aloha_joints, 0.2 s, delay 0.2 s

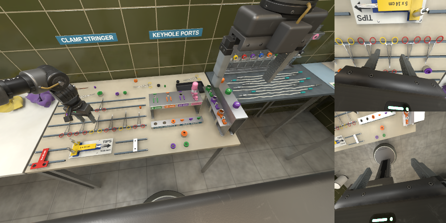R joints 144 35 -89 129 -84 55 -171, 328 -205 522, 0 0 -100, 0 -100 0, 110. L joints 89 37 -112 75 -68 5 115, 583 361 104, -1 0 -100, 25 97 0, 55. Torso joints 830. Base. Camera 125 -11 699, 61 -9 -79, -14 -99 0
[1.545, 0.641, -1.954, 1.309, -1.183, 0.086, 2.001, 0.50, 2.520, 0.603, -1.549, 2.260, -1.462, 0.955, -2.989, 1.00, 0.830, 0.000, 0.000, 0.000]

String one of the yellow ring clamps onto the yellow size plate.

[1.519, 0.585, -1.923, 1.184, -1.197, 0.104, 2.179, 0.50, 2.522, 0.603, -1.550, 2.257, -1.464, 0.958, -2.992, 1.00, 0.830, 0.000, 0.000, 0.000]
